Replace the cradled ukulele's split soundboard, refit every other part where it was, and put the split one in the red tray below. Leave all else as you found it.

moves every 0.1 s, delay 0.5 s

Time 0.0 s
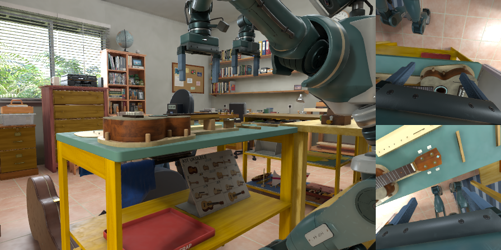C506 R562474519500600500584500555110e633430536 L511486446500600500417500444110e518444372

hold
B500501501
B502505502
B503511504
B505517507
B506521510
B507525511
B508529512
B509533514
B510535516
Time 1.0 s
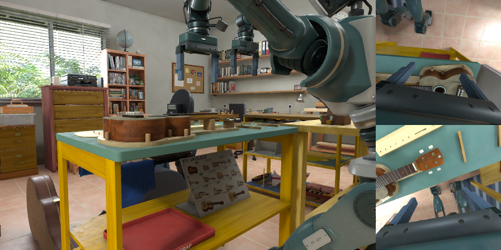C506 R559474518500600500583500555110e631430536 L510486445500600500418500443110e517444370

B510537516
B510537516
B510537516
B510536516
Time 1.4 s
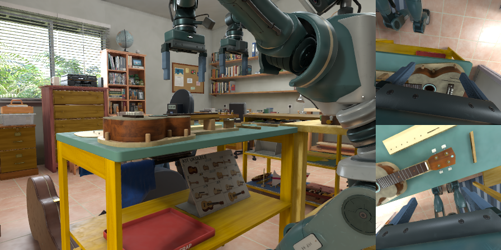C506 R547474512500600500581500558110e617430532 L499486437500600500419500441110e508444363

B510534515
B509532514
B508529513
B507526511
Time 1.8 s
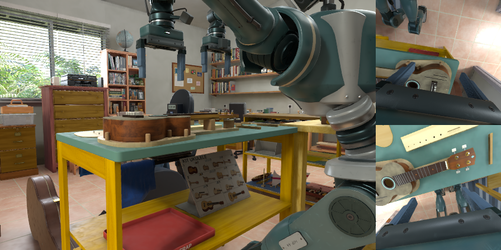C506 R528474503500600500578500562110e598430526 L484486426500600500422500437110e497444352

B506521509
B505516507
B503511505
hold
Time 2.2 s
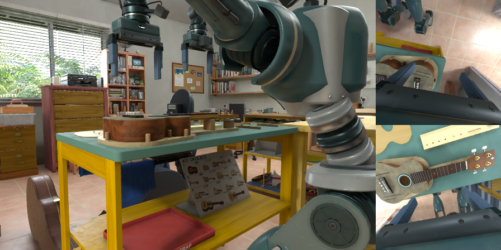C506 R510474493500600500576500565110e579430520 L470486414500600501425501434110e486444342

hold
hold
hold
hold
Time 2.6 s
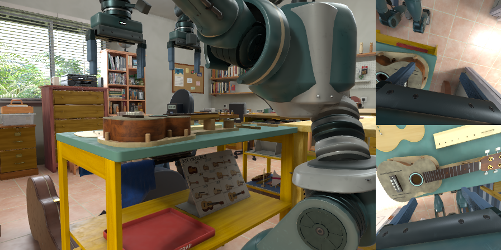C506 R499474486500600500574500568110e567430515 L461486406500600501427501431110e480444334

hold
L500500500
L498502500501501499500
L497503501503503498500
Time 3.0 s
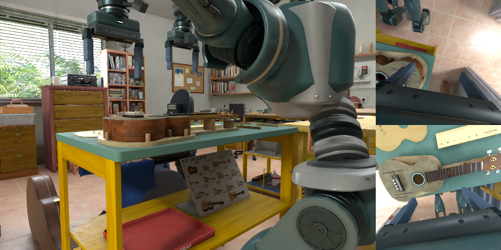C506 R498474486500600500573500568110e566430514 L460486406500600500427500431110e479444333

L495505502505505497500
L494507503505507497500e493521497
L494509504506509496500e491526499
L494511507507511496500e490529500
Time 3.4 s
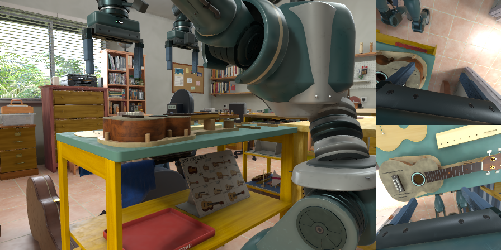C506 R498474486500600500573500568110e566430515 L460486405500600501427501431110e479444333

L494512511508513496500e487531505
L494513516508516496500e484531509
L495514521508519497500e481530515
L497513526508521498500e480529520
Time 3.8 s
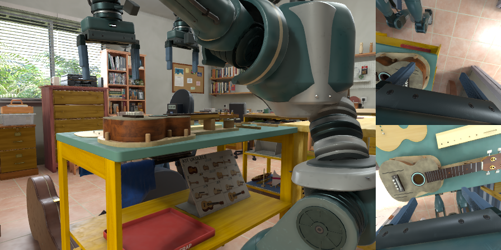C506 R498474486500600500573500568110e566430515 L458488406504600506423507437110e477450332

Re501500500 L499512530507523499500e479526526
L500510533506525500500e477520531
L502506537505527502500e477514536
L504504538504528504500e479510538
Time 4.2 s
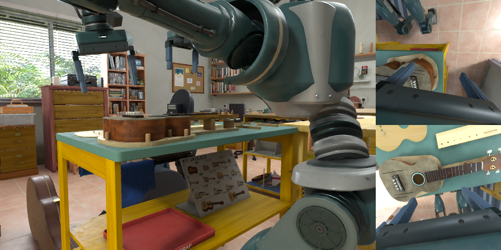C506 R498474486500600500573500568110e566430515 L455494412514598517412520458110e472463334

L505501538503528506500e481503539
L505499536501527507500e483494541
L505497534499526508500e485489541
L505494531498524509500e488484538
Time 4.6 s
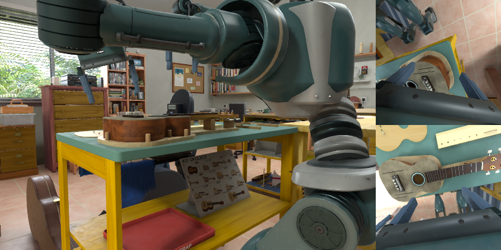C506 R498474486500600500573500568110e566430514 L455499425522595521403524493110e463474345

Re500498500 L504493527498522510500e493483534
L503492523498520510500e495483531
Re500501501 L502493519497517509500e498482526
L501493516497514509500e499482520
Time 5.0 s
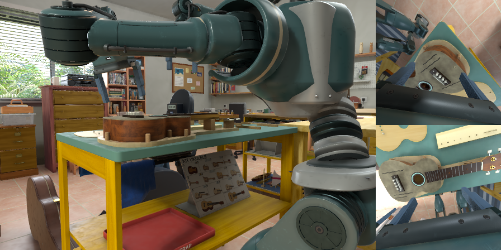C506 R498474486500600500573500568110e566430514 L457499441521597514407515534110e454475362

L501493512497511507500e500486516
L501494508498508505500e501487512
L500497505499505504500
hold
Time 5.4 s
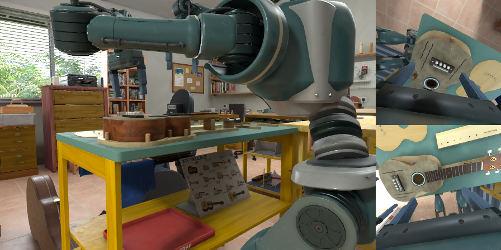C506 R498474486500600500573500568110e566430514 L458496452510599505421505561110e450468377

L500499501
L500499500500500500500
hold
hold
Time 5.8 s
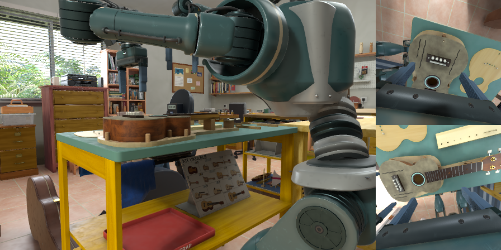C506 R498474486500600500573500568110e566430515 L459494456501600500431500573110e450461385

R501501501500508500460 L500500500500500500490
R501502502500518500460 L500501500
R502503503500529500460
R502504504500538500461 L500502500
R503506505500545500500e507492499 L500502500
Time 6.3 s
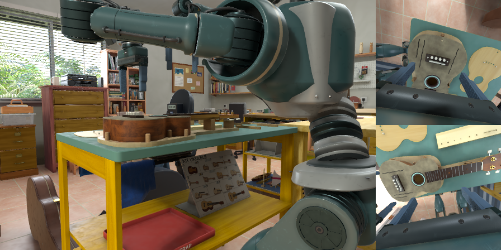C506 R498474486500600500573500568110e566430514 L459493457500600500432500573110e450461386

R503508506500550500500e507490498 L500502500
R503509506500551500500e507491498 L500502499
R503509506500551499500e506491497 L500503499
R504510505500551499500e506491496 L500503500
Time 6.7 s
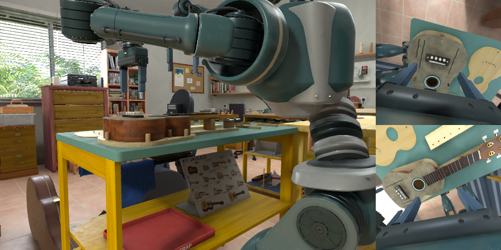C506 R499475487500600500591500542086e567429515 L459494457500600500432500573100e450461386

R503510505500552500500e506491496 L500503500
R503511505500552500500e506491495 L500503500
R503511506500552500500 L500503500
R503511506500551500500 L500504500
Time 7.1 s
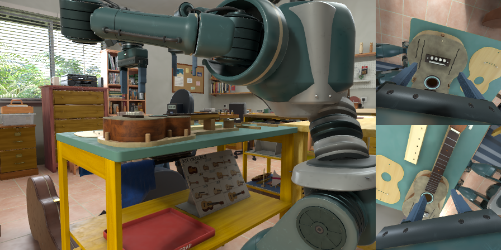C506 R500478489500600500596500471060e570426514 L459495457500600500432500573100e450461386

R503511506500551500500 L500504500
R503512505500552500500e503489490 L500503500
R504513505501552500500 L500503500
R504512505501551499500 L500504500
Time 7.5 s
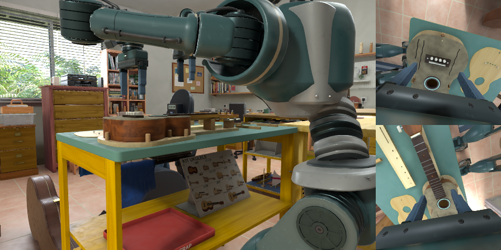C506 R501483491501600500548499412060e572422512 L459496457500600500432500573100e450462385

R503513506500552499500 L500504500
R502513506500552500500 L500503500
R503513506500551500500e500498497 L500504500
R503513505501551500500e501504505 L500504500
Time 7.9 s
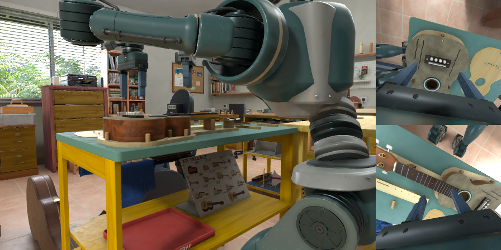C506 R502488494500600499474499403060e574418509 L459497457500600500432500573100e450462385

R503514506500552500500e500506508 L500504500
R503514506500552500500e500505508 L500504500
R504514505500551500500e500506509 L500504500
R503513505500548499500e500509510 L500504500
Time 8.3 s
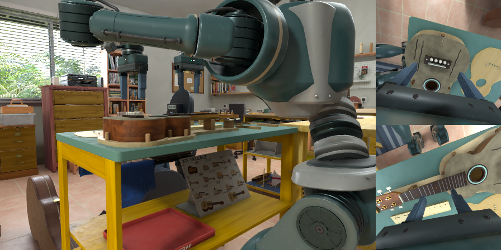C506 R504493496500600500415500448060e574415505 L459499457500600500432500573100e450463385

R502511505500542499500e499505505 L500503500500501499500
R502509504501533500500e498500499 L500502500
R502507502501524500500e498497495 L500502500500500500500
R501503501500513500500
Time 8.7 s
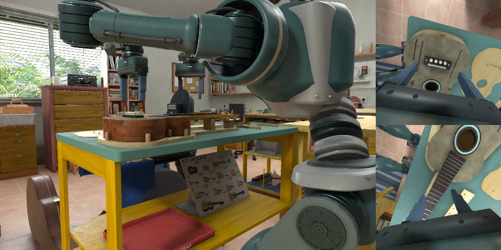C506 R505499498500600499402500521060e574416507 L459501457500600500432500573100e450464385

hold
hold
hold
hold
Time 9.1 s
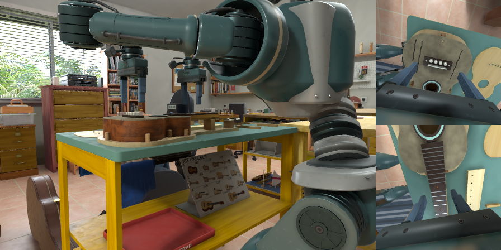C506 R506504500500600500429500570060e574418509 L458502457501600500433500574100e450464385

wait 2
R499506499 L500507499
R498513498 L500515499500500499500
R498517497 L500521498
R499516498 L500521498501500499500
R499514499500500501500 L500517499
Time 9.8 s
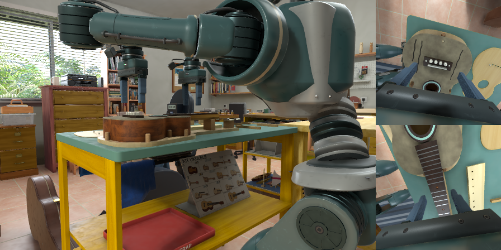C506 R506504501500600500434500575060e574418508 L459502457500600500432500574100e450464385

R500511499 L500512500
R500507499 L500507500
L500504500
hold
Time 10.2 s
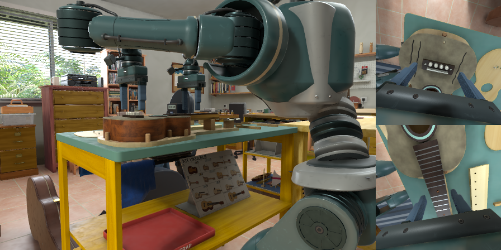C506 R506509500500600500434500575060e571419508 L459508456501600500432501574100e450467384

hold
R500500500500500500474 L500500500500500500480
hold
hold
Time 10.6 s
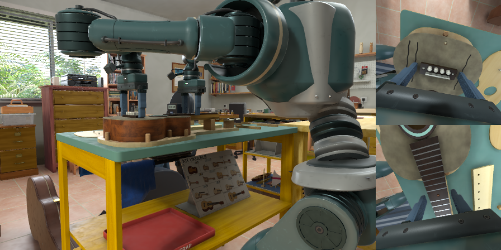C506 R505514499499600500434500575060e570421509 L459513456502600501432500574100e450469382

hold
hold
hold
L500500500500500500493
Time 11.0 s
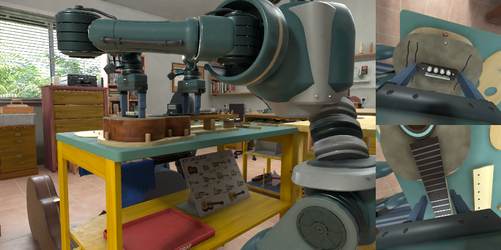C506 R505514499499600500434500575052e570421509 L459514456502600501432500574095e450469382

L500500500500500500504
hold
hold
hold
hold
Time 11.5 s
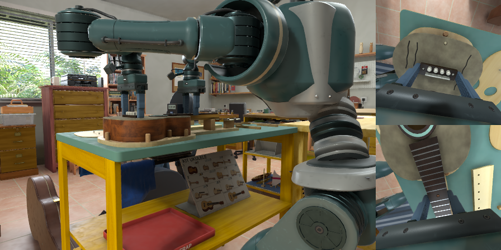C506 R505514499499600500434500575044e570421509 L459514456502600501432500574085e450469382

R500498500499500501500 L500501500
R500495500497500503500 L500503500
R499493500496500504500
R499492500496500504500
R499493500497500504500
R499493500497500504500
R499493499
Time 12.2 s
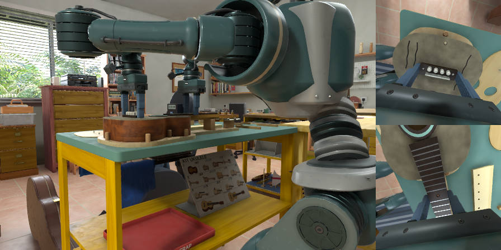C506 R505514499499600500434500575044e570421509 L459514456502600501432500574085e450469382

R498492499500500500507
R498494499503500496500 L500502500
R498494499505500494500 L500500500
hold
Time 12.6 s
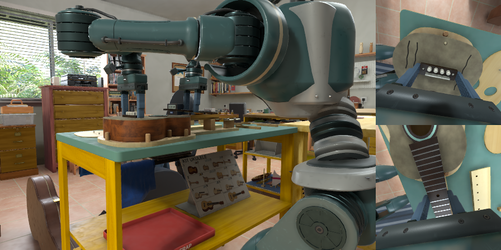C506 R505511499493600494434500575044e574421512 L459514456502600501432500574085e450469382

hold
hold
hold
hold
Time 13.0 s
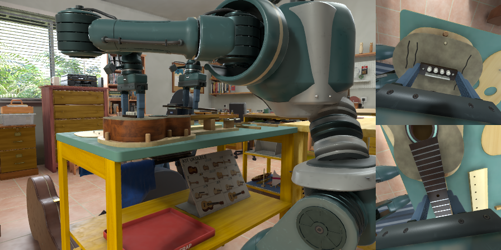C506 R505508499495600496434500575045e574420511 L459514456502600501432500574085e450469382

R500496501501500499500 L500497500
R501493502502500498500 L500494500
R501494508502500498500 L500489500
R502497516 L500485500
R504500526501500499500 L501485503
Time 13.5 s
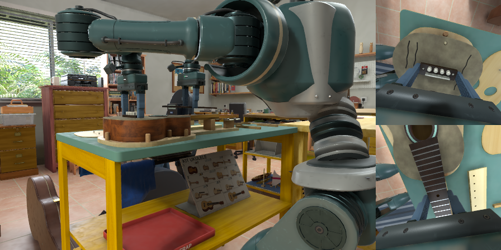C506 R504507499497600497434500575045e573419509 L459514456502600501432500574085e450469382

R504501533 L502488508e500492509
R504501537e510513521 L506494520e500492521
R505501537e513519528 L510499533
R505502538e514523529 L514502543
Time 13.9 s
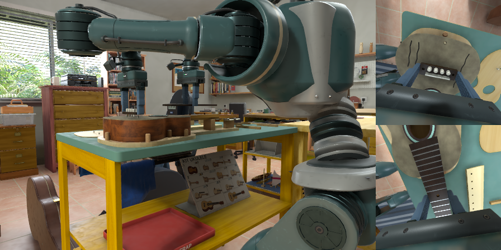C506 R505505501499600500434499575045e573418508 L459510456502600501432500574085e450468382

R505502539500500501500e513523525 L515502547
R505502539e511521521 L515502549
R505501538e509520518 L515501550
R505502538e506518514 L516501549
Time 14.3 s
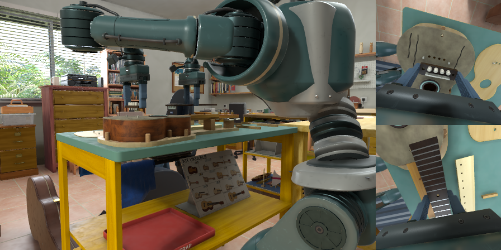C506 R507505515500600500434499575045e576422515 L460506462502600501432501574085e450465387

R505505537 L516502549
R504511535 L515501549
R504519530e500519510 L515502549
R504527522e501525512 L514507548
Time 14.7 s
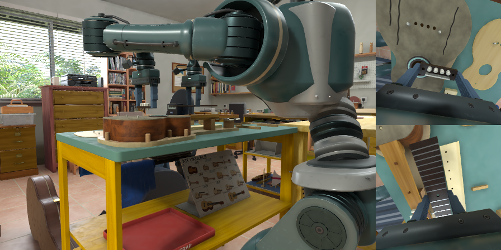C506 R509506532499600500434499575045e581431526 L466507482502600500432501574085e452464407

R503532516 L513513545
R502531510 L511525536
R502526508 L507536526
R501519505 L504538516
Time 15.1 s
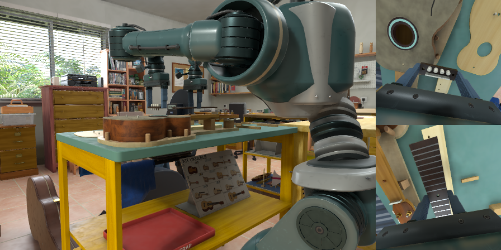C506 R511510547499600500434499575045e583438531 L473507504502600500432501574085e461464428

R500515503 L502532510
R500509501 L501521505
R500507500 L500514502
R500506500 L500510501
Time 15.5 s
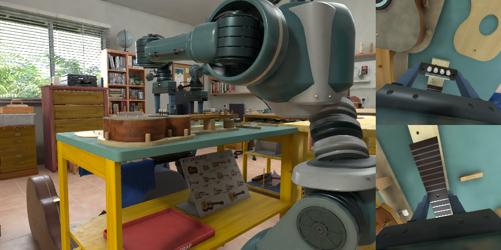C506 R512521553499600500434499575045e583448534 L478513520502600500432501574085e475466445

R500505500 L500507500
L500504500
hold
hold
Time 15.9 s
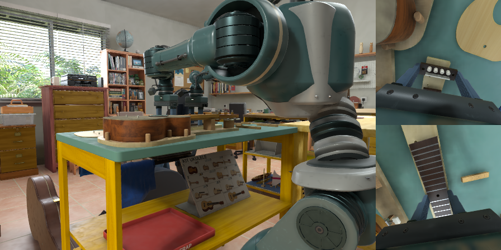C506 R513528555499600500434499575045e582451535 L479527525502600501432501574085e480473450

hold
hold
L500501500
R500501500500501500512 L500500500500501500512
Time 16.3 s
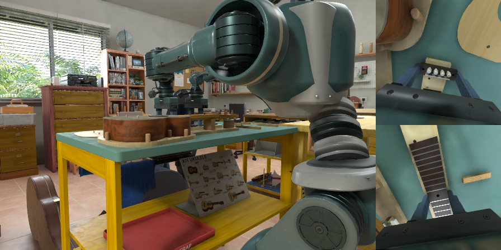C506 R513530555499600500434499575045e582452535 L479530525502600501432501574085e481474450

hold
R501501499500500500500
hold
R501499499 L500499500
R500491500 L500493500
R500480500 L500484500500499501500e499487500
R499466500 L499471500
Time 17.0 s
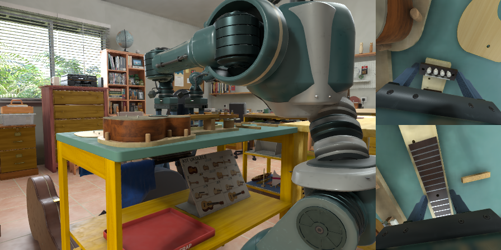C506 R512529555499600500434499575056e582452535 L479530525502600501433501574097e481474450

R499457497500500500527 L499463498
R495458488 L497462491
R490466476 L494466483500499500491
R484480464500499499500 L491477472
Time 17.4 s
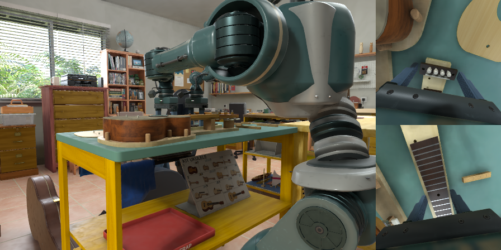C506 R513528555500600500434499575057e582452535 L479529525502600501433501574097e481474450

R481491457 L488488463
R480497453 L486494458e466497461
R479498452 L486497456
R479499452 L486498456
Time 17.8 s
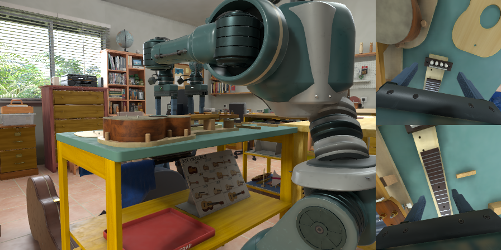C506 R512512553499600500434499575069e583444533 L478514524501600501432500574097e479466448

R479499452 L486499456499500499500
R480499452e478493480 L486499456
R480499452e477494478 L487498456
R480498453e477496477 L487498457
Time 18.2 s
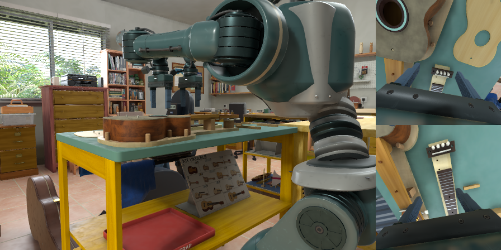C506 R505506538500600500434500575084e578439529 L474508511501600501432500573088e466463435

R479498452 L486498457
R479499452 L486498456
R480499453 L486498457e494500456
R481499456 L488498462e497498462
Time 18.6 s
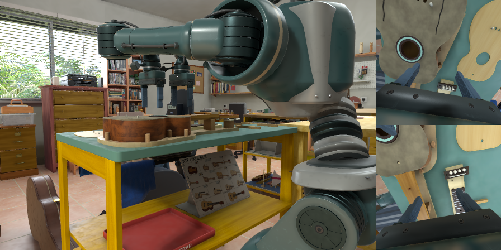C506 R495506515500600501434499575084e569436521 L468506490501600501432500573088e456464417

R484499462 L490498468
R488499472 L493499477
R492499482 L495500485
R496500492 L498500494
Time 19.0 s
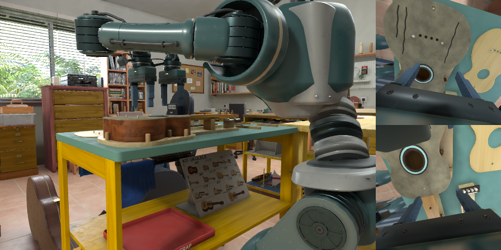C506 R486505494500600501434499575084e558435510 L462505471501600501432500573088e451465398

hold
L500500500
L500500500
hold
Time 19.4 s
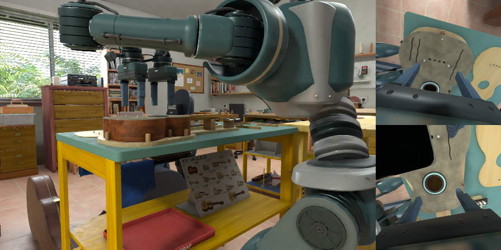C506 R479504478500600501434499575084e550437500 L458505457501600501432500573088e450465384

hold
R499506499 L500506500
R498512497 L500512499
R497516497 L500515499
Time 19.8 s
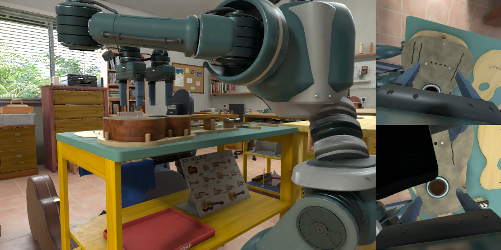C506 R478504476499600501434499575084e549437498 L458505455501600501432500573088e450465382

R497516497 L500515499
R498513498 L500513500
R499510499 L500510500
R499507500 L501506500
R500505500 L500503500
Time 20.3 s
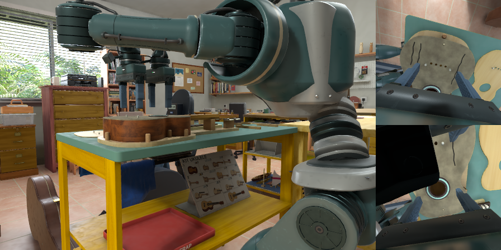C506 R478507475499600500434499575084e548438498 L458507455501600501432500573088e450466382

L500501500
hold
hold
L500500500
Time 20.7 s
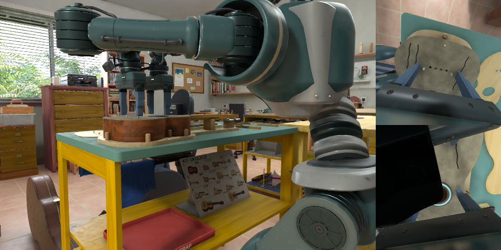C506 R477512474500600501434499575084e547441497 L458512455501600501432500573088e450469381

R500500500500500500471 L500500500500500500478
hold
hold
hold
hold
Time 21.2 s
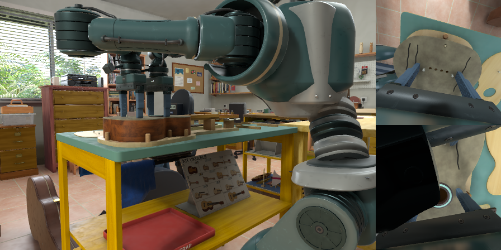C506 R477514474499600500434499575084e546442497 L458513455501600501432500573088e450469381

hold
L500500500500500500490
hold
hold
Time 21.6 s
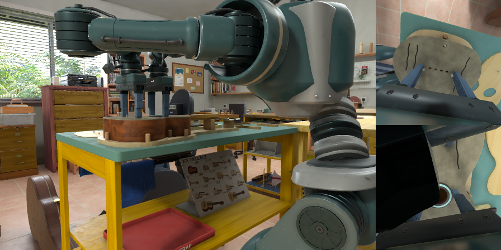C506 R477514474500600500434500575069e546442497 L458513455501600501432500573074e450469381

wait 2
L500503500
R500499500 L500506500
R500498500 L500508500
R500497500 L500509500
R500496501
R500494501
R499493501
